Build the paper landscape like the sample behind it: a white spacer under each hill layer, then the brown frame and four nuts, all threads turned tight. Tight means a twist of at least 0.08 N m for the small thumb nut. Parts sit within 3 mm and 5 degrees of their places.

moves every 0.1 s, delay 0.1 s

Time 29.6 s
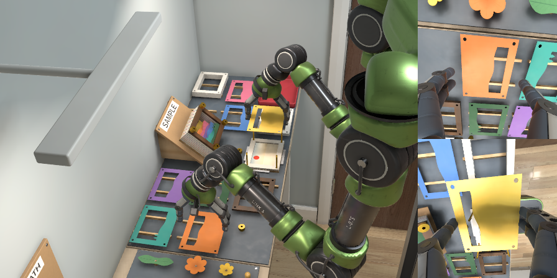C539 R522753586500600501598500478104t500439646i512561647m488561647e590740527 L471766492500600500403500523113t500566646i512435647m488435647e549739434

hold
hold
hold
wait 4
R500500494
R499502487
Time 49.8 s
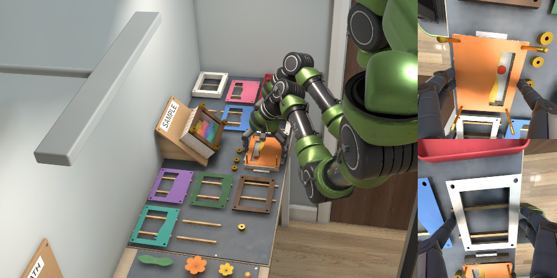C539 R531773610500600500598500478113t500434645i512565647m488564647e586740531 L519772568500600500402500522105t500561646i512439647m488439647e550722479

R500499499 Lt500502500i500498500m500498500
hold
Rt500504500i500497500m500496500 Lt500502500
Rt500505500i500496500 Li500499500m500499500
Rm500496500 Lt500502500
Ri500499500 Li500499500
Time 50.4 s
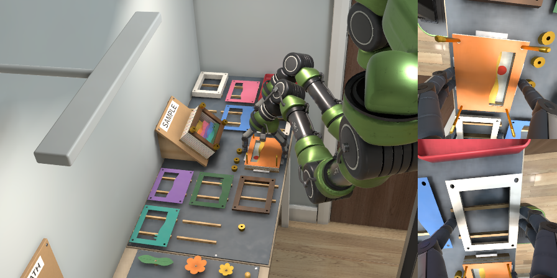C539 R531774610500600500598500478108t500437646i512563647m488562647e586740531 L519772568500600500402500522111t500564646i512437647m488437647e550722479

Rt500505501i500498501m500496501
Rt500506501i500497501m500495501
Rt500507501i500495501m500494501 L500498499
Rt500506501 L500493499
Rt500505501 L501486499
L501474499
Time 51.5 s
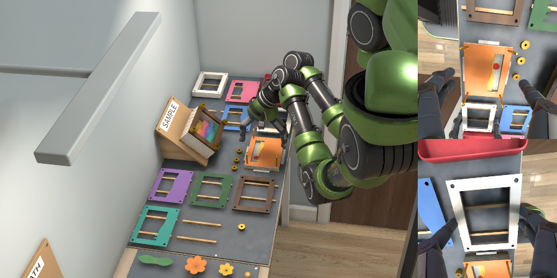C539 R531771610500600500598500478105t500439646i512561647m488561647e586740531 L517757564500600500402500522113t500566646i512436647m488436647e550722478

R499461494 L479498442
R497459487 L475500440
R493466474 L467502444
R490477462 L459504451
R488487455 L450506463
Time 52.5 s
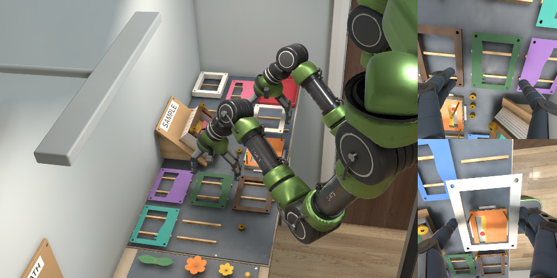C539 R523753587500600501598500478105t500439646i512561647m488561647e590740526 L478761534501600500402501522113t500566646i512436647m488436647e539731459

R499499492 L444509505501500501500
R500499496 L451508504
L461506503
L470504502
L479502501
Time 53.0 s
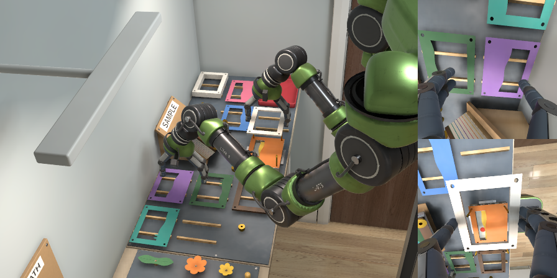C539 R522753584500600500598500478105t500439646i512561647m488561647e591740525 L455765537500600500402500522113t500566646i512436647m488436647e526723466

L486501500
hold
hold
hold
hold
hold
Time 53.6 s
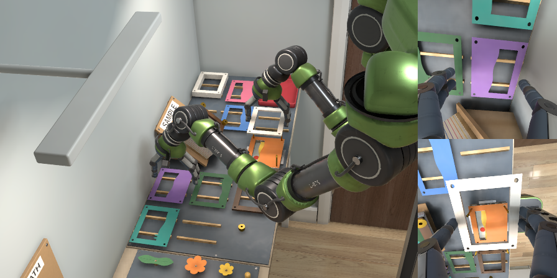C539 R522753584500600500598500478105t500439646i512561647m488561647e591740525 L450765538500600500402500522113t500566646i512436647m488436647e522720468

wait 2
R500500493
R499501487
R497503476
R495504468
R495506464
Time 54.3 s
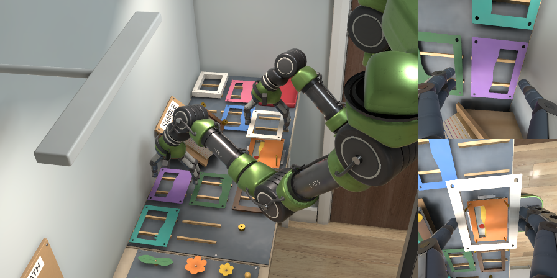C539 R521754579500600500598500478105t500439646i512561647m488561647e594739524 L450766538500600500402500522113t500566646i512436647m488436647e523720468

R495508468
R497510477
R498510487
R500508494
R500506497
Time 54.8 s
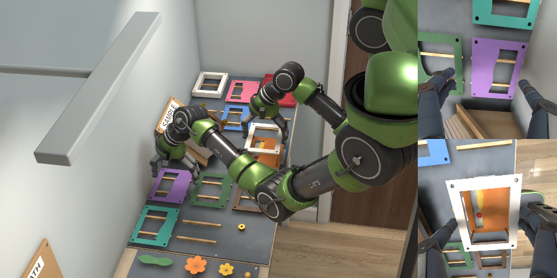C539 R519758569500600500598500478105t500439646i512561647m488561647e601738521 L450765538500600500402500522113t500566646i512436647m488436647e523720468

R501506498
R501506499
hold
hold
hold
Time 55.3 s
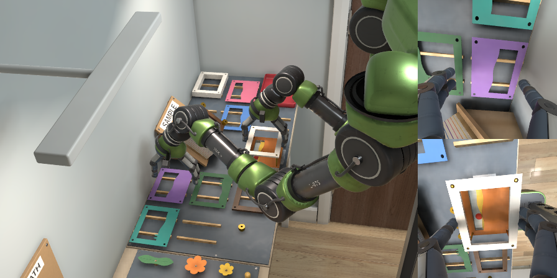C539 R519761568500600500598500478105t500439646i512561647m488561647e603738520 L450766538500600500402500522113t500566646i512436647m488436647e523720468

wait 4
R501503499
R501507499
R501514499t500506501i500497500m500494501
R500518499
R500519499
R501517499
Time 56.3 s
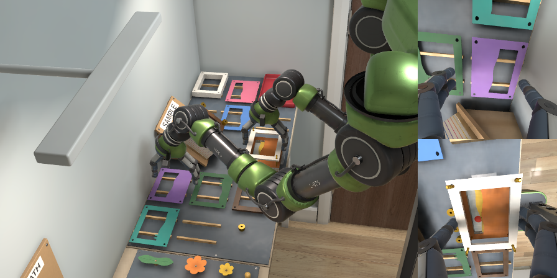C539 R519765568500600500598500478105t500439646i512561647m488561647e604737519 L450766538500600500402500522113t500566646i512436647m488436647e523720468

R501513499
R501508499t500504501m500496501
Rt500501500i500499500m500498500
Rt500499500i500501500m500501500
Rt500498500i500502500m500502500
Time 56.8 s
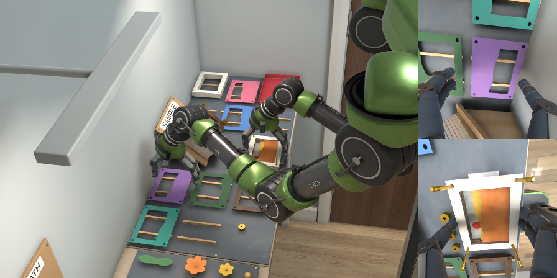C539 R519771568500600500598500478105t500439646i512561647m488561647e606737518 L450765538500600500402500522113t500566646i512436647m488436647e523720468

Rt500497500i500504500m500503500
Ri500503500m500503500
Rt500498500i500501500
Rm500501500
Rt500499500
R501494499
R501487499
R500474499
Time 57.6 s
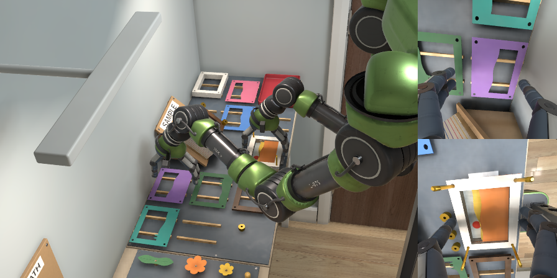C539 R519770568500600500598500478113t500435645i512564647m488565646e606737518 L450766538500600500402500522113t500566646i512436647m488436647e523720468

R500466501
R501465511
R502472524
R502484541
R501493554
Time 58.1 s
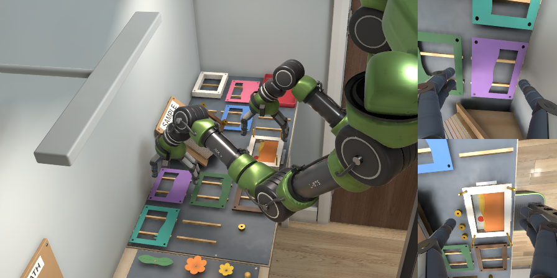C539 R519757574499600500598501478113t500435645i512564647m488565646e599738521 L450765538500600500402500522113t500566646i512436647m488436647e523720468

R501498562
R499499565
R495500565
R490501564
R483502562
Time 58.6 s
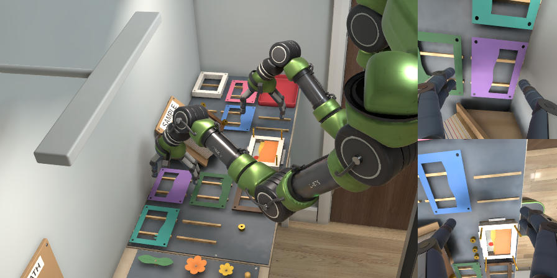C539 R519757602500600500598500478113t500435645i512564647m488565646e584740534 L450766538500600500402500522113t500566646i512436647m488436647e523720468

R477502560
R471503557
R467503555
R464504554
R463504553
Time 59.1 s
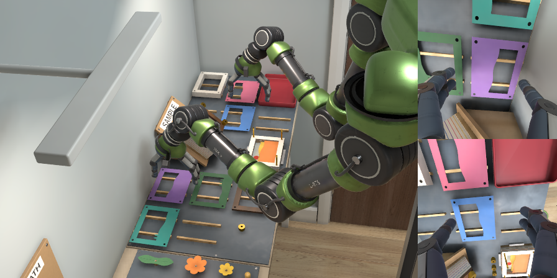C539 R508758629500600499598500478113t500435645i512564647m488565646e570735556 L450766538500600500402500522113t500566646i512436647m488436647e523720468

R464504552
R465504550
R468503545
R471503540
R477502532
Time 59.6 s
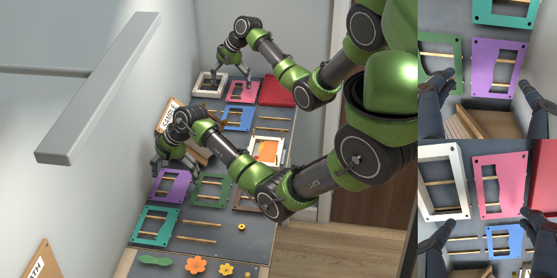C539 R494761653500600499598500478113t500435645i512564647m488565646e557724576 L450766538500600500402500522113t500566646i512436647m488436647e523720468

R482501525
R488500516
R492500510
R496500504
hold
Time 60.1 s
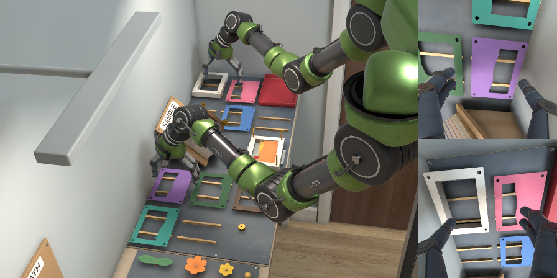C539 R487762663500600500598500478113t500435645i512564647m488565646e551714586 L450766538500600500402500522113t500566646i512436647m488436647e523720468

hold
hold
R501498499
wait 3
R498503499
R496508499
R494516500
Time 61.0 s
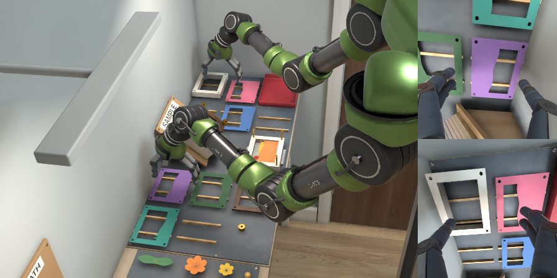C539 R486763663500600500598500478113t500435645i512564647m488565646e551713586 L450765538500600500402500522113t500566646i512436647m488436647e523720468

R493521500
R495522500
R498519499
R500514499
R501510498
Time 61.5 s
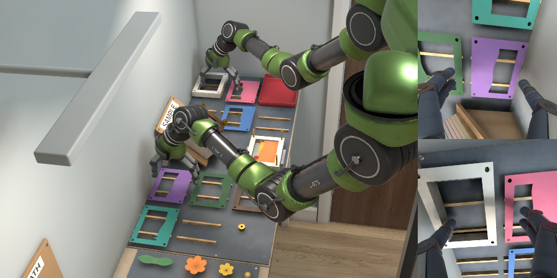C539 R484772664500600500598500478113t500435645i512564647m488565646e549712587 L450766538500600500402500522113t500566646i512436647m488436647e523720468

R500505499
R499502499
R496499500
R494498500
R493498500
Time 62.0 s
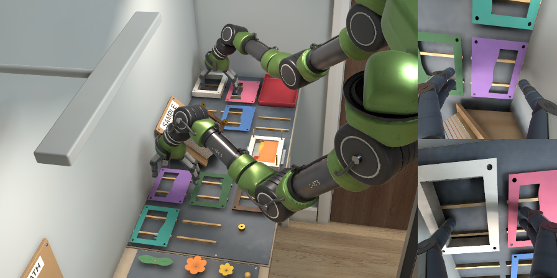C539 R483774664500600500598500478113t500435645i512564647m488565646e549711588 L450766538500600500402500522113t500566646i512436647m488436647e523720468

R494498500
R495498500
R497498499
R498498499
R500497499
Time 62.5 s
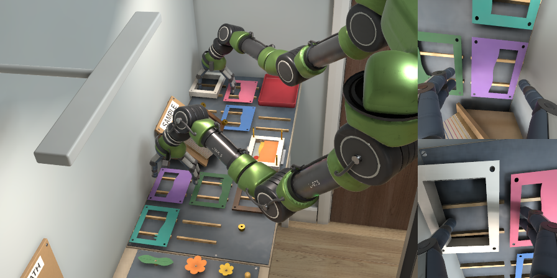C539 R480774665500600500598500478113t500435645i512564647m488565646e546709589 L450766538500600500402500522113t500566646i512436647m488436647e523720468

R502493499
R506486498
R517478496
R528473494
R540479491 L501499499
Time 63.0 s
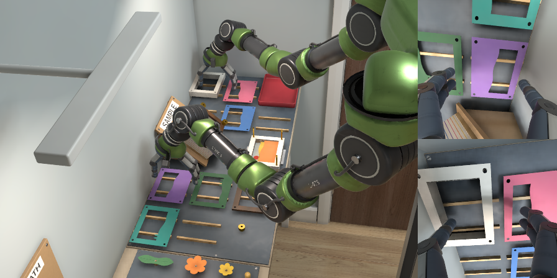C539 R483769664500600500598500478113t500435645i512564647m488565646e548710588 L450766538500600500402500522113t500566646i512436647m488436647e523720468

R545488490
R542496491
R535499492
R525500495
R516500496
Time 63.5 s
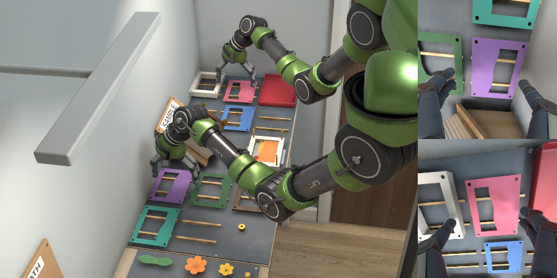C539 R500765660499600500598501478113t500435645i512564647m488565646e558721581 L450766538500600500402500522113t500566646i512436647m488436647e523720468

R508499498
R504499498
hold
hold
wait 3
R500503499
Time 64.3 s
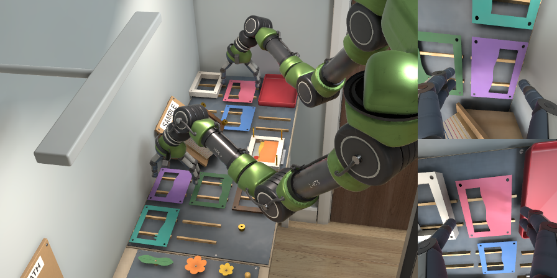C539 R503765659500600500598500478113t500435645i512564647m488565646e561723579 L450766538500600500402500522113t500566646i512436647m488436647e523720468

R500508499
R500514499
R500517499500499500500
R500517499
R500515499
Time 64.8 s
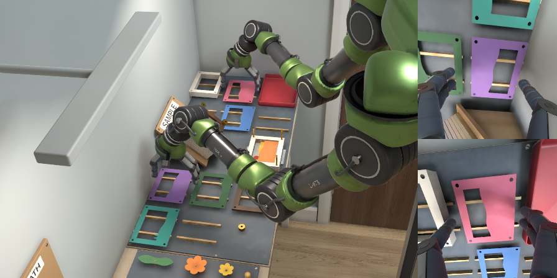C539 R503771660500600500598500479113t500435645i512564647m488565646e561723579 L450766538500600500402500522113t500566646i512436647m488436647e523720468

R501510499
R501506499
hold
R501500499
hold
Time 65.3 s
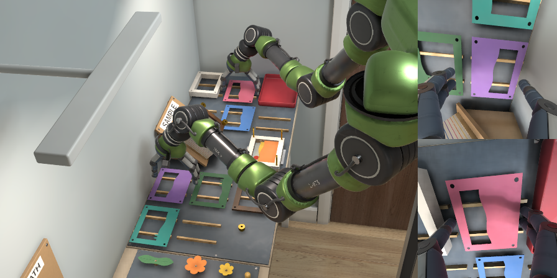C539 R503775660500600500598500479113t500435645i512564647m488565646e561723579 L450766538500600500402500522113t500566646i512436647m488436647e523720468

Rt500501500m500499500
Rt500505501i500497501m500496501
Rt500507501i500495501m500495501
Rm500495501
R501497499t500505501i500495501
R501493499i500495501m500495501
R503485496
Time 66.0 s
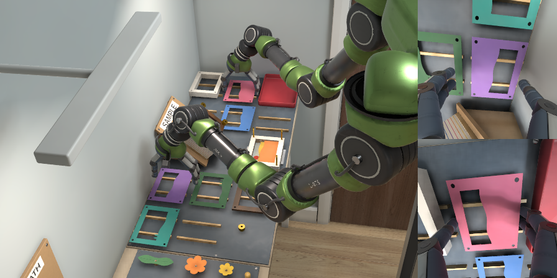C539 R503774660500600500598500479105t500440646i512562647m488562647e561723579 L450766538500600500402500522113t500566646i512436647m488436647e523720468

R505475491
R509471479t500504500i500497500
R512472463
R515477449
R518480440
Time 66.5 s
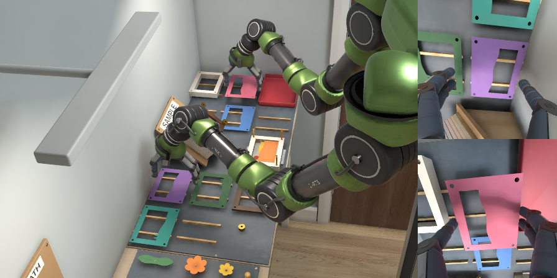C539 R506764651500600500598501479105t500440646i512561647m488561647e563726574 L450766538500600500402500522113t500566646i512436647m488436647e523720468

R519482436t500505501i500496500m500495500
R519483434
R519485434499501500500
R520487433
R520489434
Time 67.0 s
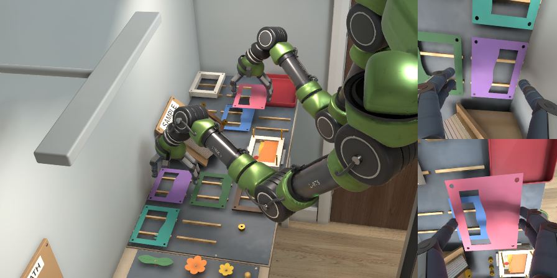C539 R513757622499600501598501478104t500439646i512561647m488560647e572736554 L450766538500600500402500522113t500566646i512436647m488436647e523720468

R520491434
R519493438
R517495443
R515497452
R512498461i500497501m500497501
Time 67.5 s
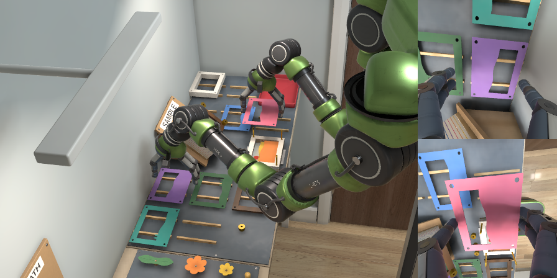C539 R520754595499600501598501478104t500439646i512561646m488560647e584740534 L450766538500600500402500522113t500566646i512436647m488436647e523720468

R509498471
R506498480
R504499488m500496501
Ri500496501m500495501
hold
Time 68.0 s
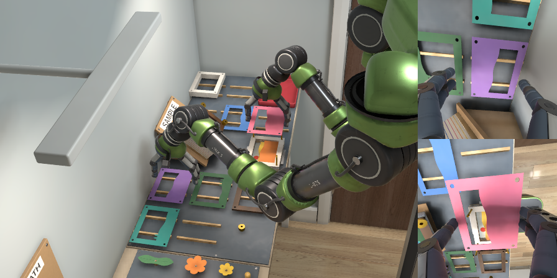C539 R522753584499600500598501478104t500440646i512561647m488561647e591740525 L450766538500600500402500522113t500566646i512436647m488436647e522720468

hold
hold
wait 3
R500500493
R499502486
R497504475
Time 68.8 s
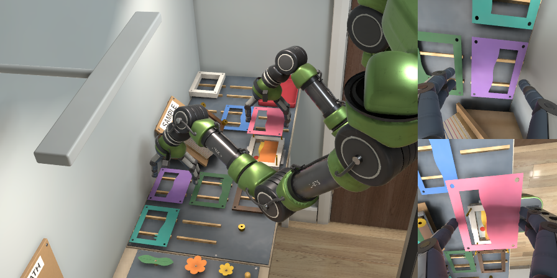C539 R522753583500600500598500478104t500440646i512561647m488561647e592740525 L450766538500600500402500522113t500566646i512436647m488436647e523720468

R495506467
R494508465
R495510469
R497511478
R499511486
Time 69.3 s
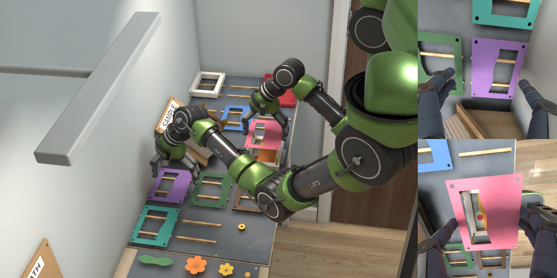C539 R519757570500600500598500478104t500440646i512561647m488561647e599738521 L450766538500600500402500522113t500566646i512436647m488436647e523720468

R500509493
R500506497
R500505499
R501505499
R501504499
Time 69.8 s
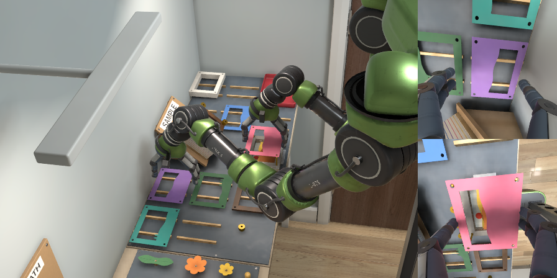C539 R519761568500600500598500478104t500440646i512561647m488561647e603738520 L450766538500600500402500522113t500566646i512436647m488436647e522720468

hold
hold
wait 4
R501502499
R501506499
R501512499
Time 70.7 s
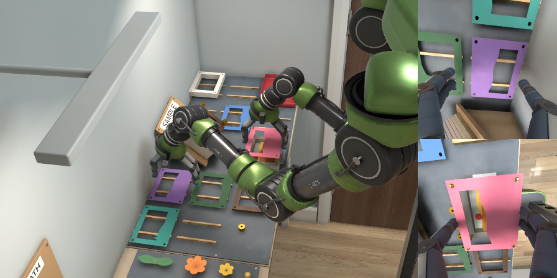C539 R519762568500600500598500478104t500440646i512561647m488561647e603738520 L450766538500600500402500522113t500566646i512436647m488436647e522720468

R501516499
R501517499
R501515499
R501511499
R501507499t500504500i500497500m500497500
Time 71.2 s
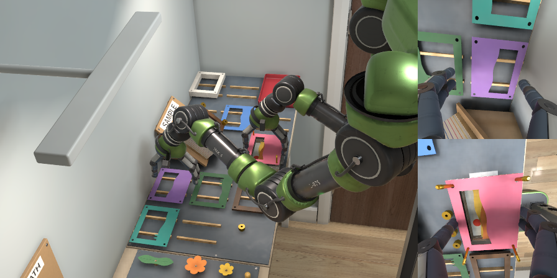C539 R519769568500600500598500478104t500440646i512561647m488561647e605737518 L450766538500600500402500522113t500566646i512436647m488436647e522720468

Rt500501500i500499500m500499500
Rt500499500i500501500m500501500
Rt500498500i500502500m500502500
Rt500498500i500503500m500503500
hold
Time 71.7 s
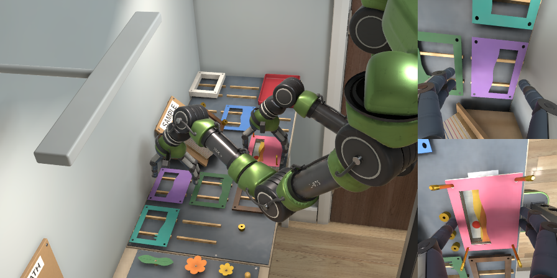C539 R519771568500600500598500478108t500438645i512563647m488562647e606737518 L450766538500600500402500522113t500566646i512436647m488436647e522720468

Rt500498500i500501500m500501500
Rt500498500
R500498499
R500494499t500499500
R500487500
R501475500
R501466501
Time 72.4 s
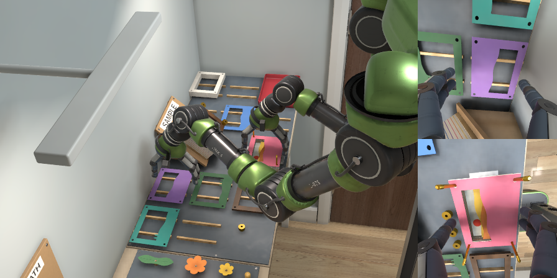C539 R519768568499600500598501478112t500435645i512564647m488564647e605737518 L450766538500600500402500522113t500566646i512436647m488436647e522720468

R501465510
R501472522
R501483539
R502492552
R501497561
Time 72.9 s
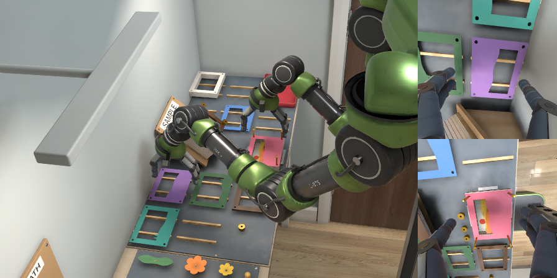C539 R519756578499600500598501478113t500435645i512564647m488564647e597739522 L450766538500600500402500522113t500566646i512436647m488436647e522720468

R500500564
R497500564500501500500
R493501564501502500500
R487501562501503500500
R482502561501503500500
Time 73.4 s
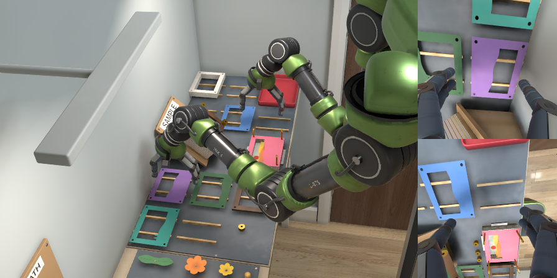C539 R519756607499600499597500477113t500435645i512564647m488564647e581740537 L450766538500600500402500522113t500566646i512436647m488436647e523720468

R477503559501503500500
R473504558501503500500
R471504556501503500500
R470504555501503500500
R469504554501503500500
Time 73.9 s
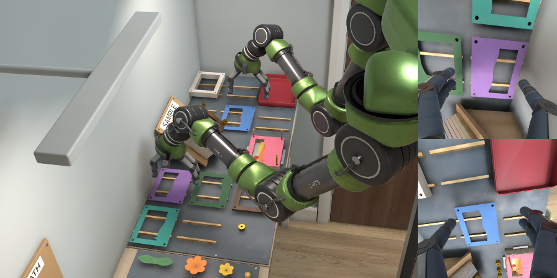C539 R509759634500600499596500472113t500435645i512564647m488564647e569734558 L450766538500600500402500522113t500566646i512436647m488436647e523720468

R470504552501503501500
R473504547
R476503541501502501500
R481502533501502500500
R485501526
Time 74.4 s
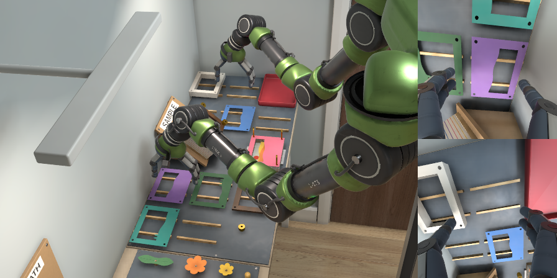C539 R497761657500600499595500469113t500435645i512564647m488564647e558723577 L450766538500600500402500522113t500566646i512436647m488436647e523720468

R490501517
R493500511501501501500
hold
hold
hold
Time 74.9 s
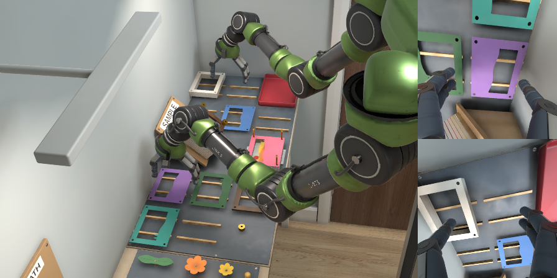C539 R493762664500600500595500467113t500435645i512564647m488564647e554717584 L450766538500600500402500522113t500566646i512436647m488436647e523720468

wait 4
R500503499 L500505499
R500509499 L500511499
R500517499 L500516499
R501522499 L500517499
R501523498 L501514499
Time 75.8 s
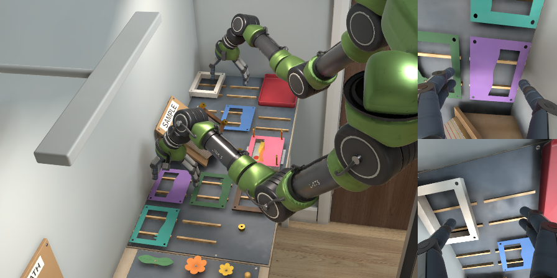C539 R493765664499600500595500467113t500435645i512564647m488564647e554717584 L450769538500600500402500522113t500566646i512436647m488436647e523720468

R501519499501500500500 L501509499
R501514499 L503504499
R501510498 L505503498
R501505498 L508502498
R503501498 L510502497
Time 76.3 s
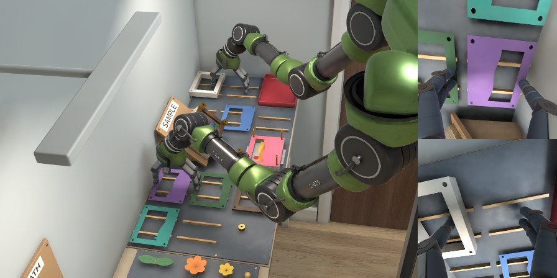C539 R493773664500600500595500467113t500435645i512564647m488564647e555718583 L450772538500600500402500522113t500566646i512436647m488436647e523721468

R506499498 L510502497m500499500
R509499498 L508502497
R511498497 L506498497
R511498497 L502495498
R511499497 L495494500
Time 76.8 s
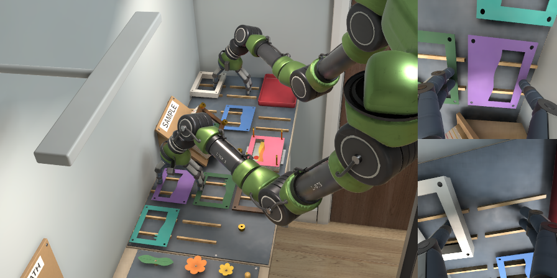C539 R496774663500600500595500467113t500435645i512564647m488564647e556719582 L453772537500600500402500522114t500566646i512435647m488435647e525722466

R511499497 L488494502
R509499498 L487496502m500501500
R506498499 L490497501
hold
R501498498 L498499499
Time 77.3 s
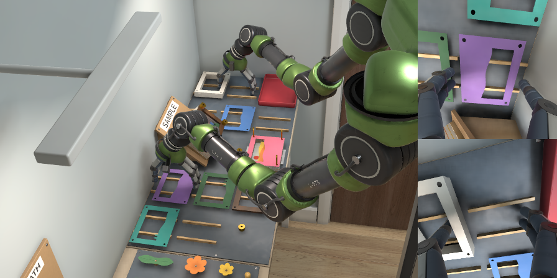C539 R500774662500600500595501467113t500435645i512564647m488564647e559721580 L449771538500600500402500522113t500566646i512436647m488435647e522720468

R499493499
R496485499
R488474502500499500500
R479466504500498500500
R467469508500496500500
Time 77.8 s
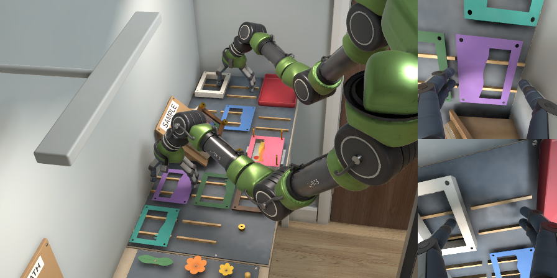C539 R498770663500600500595500468113t500435645i512564647m488564647e558720581 L448771538500600500402500522113t500566646i512436647m488436647e522720468

R461478510500494500500
R461488511500493500500
R467493509500494500500
R477496506
R485497503500498501500
